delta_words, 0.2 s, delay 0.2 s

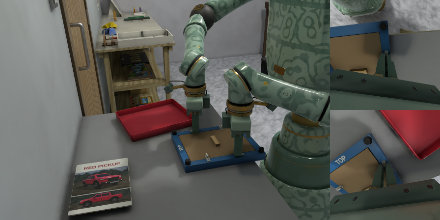R 72 470 831, 1 100 0, 13 0 99, 8. L 176 468 689, 0 100 0, -14 0 -99, 3. Base. Camera 506, -3 43 90, 100 6 0

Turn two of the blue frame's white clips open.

R away 5 ccw 21 open 15 L left 1 down 1 near 5 ccw 22 open 11
